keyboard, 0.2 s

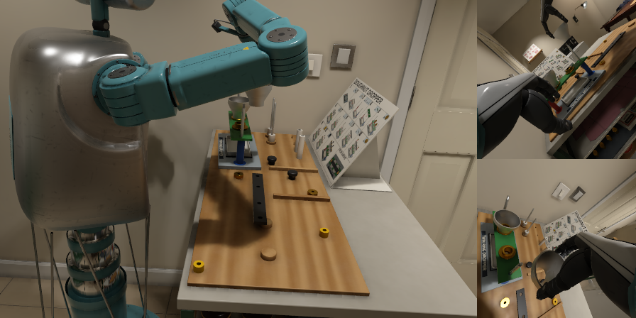R 72 233 1075, 0 100 -1, 74 1 67, 77, tips 14 -3 125, 21 89 126, 4 89 125. L -182 390 1315, 41 91 -11, -88 42 22, 54, tips 15 -12 125, 21 -81 126, 4 -82 125. Base. Camera 532, 3 41 91, 100 -7 0

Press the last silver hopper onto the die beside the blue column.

R> a15 r10 w41 q2 x15
